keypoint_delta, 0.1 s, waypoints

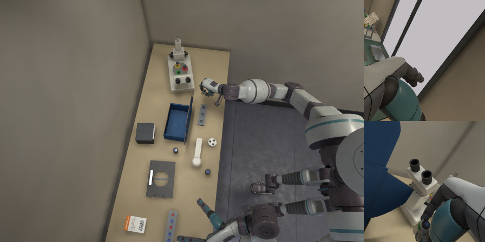R 122 1363 768, -19 96 18, -64 -27 72, 9, tips 21 36 153, 24 75 155, 9 55 79. L 19 940 -4, -77 46 44, 49 -2 87, 119, tips 21 14 152, 30 -130 154, 6 -130 154. Base. Camera 1518, -2 92 38, 100 2 0

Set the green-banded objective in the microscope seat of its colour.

R503469531477490527488490513t501511497i502489497m500500500 L500500500499499500500501500 B500500500
